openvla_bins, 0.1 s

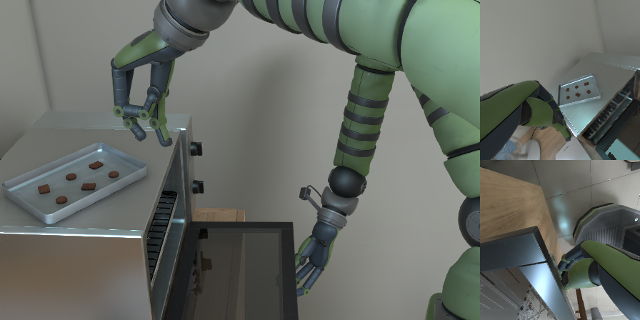R 89 246 1062, -72 50 -49, 27 85 46, 14, tips 11 29 148, 24 52 143, 7 64 146. L -115 -35 689, -1 87 49, 94 19 -30, 7, tips 17 -26 146, 15 -61 144, 6 -34 82. Camera 1526, 0 -87 -49

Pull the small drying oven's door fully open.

128 128 128 128 128 128 76 129 127 128 128 128 128 128 126 128 117 132 140 129 137 133 12 128 128 128 128 128 128 128 128 128
